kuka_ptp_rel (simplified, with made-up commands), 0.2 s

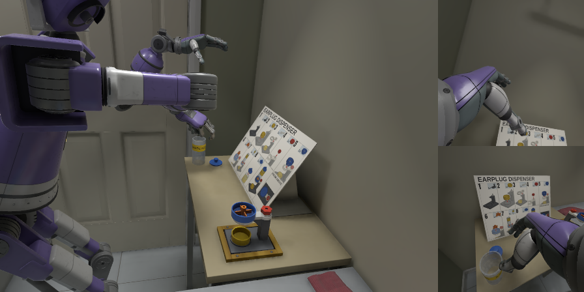R joints 110 3 -103 102 -136 102 -18, 500 80 154, 38 29 -88, 61 -79 0, 68, tips 15 5 124, 24 88 125, 6 88 125, -10 40 66. L joints 65 37 -6 116 64 -55 47, 563 140 451, 37 -83 -42, -85 -11 -52, 96, tips 15 12 123, 21 -106 124, 4 -106 125, -13 -107 122. Torso joints 448. Base. Camera 102 -815 532, 43 81 -40, 89 -45 6

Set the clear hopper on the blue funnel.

R: PTP_REL {A1 -3.45, A2 -5.51, A3 1.47, A4 -7.46, A5 -2.74, A6 0.99, A7 -0.38}
R: GRIP(68.4)
L: PTP_REL {A1 -0.26, A2 -0.02, A3 0.01, A4 -0.06, A5 0.03, A6 0.14, A7 -0.16}
SET_torso({t1 0.9})
